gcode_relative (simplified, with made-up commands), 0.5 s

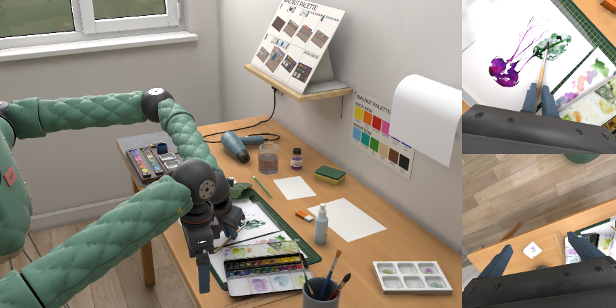R 608 -608 190, 0 0 -100, 0 100 0, 110. L 760 -260 20, 28 26 -93, 67 -74 0, 12. Base. Camera 483 -1450 857, 21 88 -43, 97 -24 -2

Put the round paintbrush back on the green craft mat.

T2 G91 G1 X-0.1 Y-0.7 Z8.4 A0.0 B0.0 C0.0 S18.3
